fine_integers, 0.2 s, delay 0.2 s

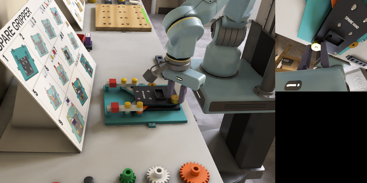R 379 399 902, 1 1 -100, 69 -73 0, 25. Camera 583 1030 1337, -14 -82 -55, -99 12 7
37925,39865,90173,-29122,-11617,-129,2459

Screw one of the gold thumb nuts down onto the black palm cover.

37914,39853,89973,-29247,-11297,-135,3479
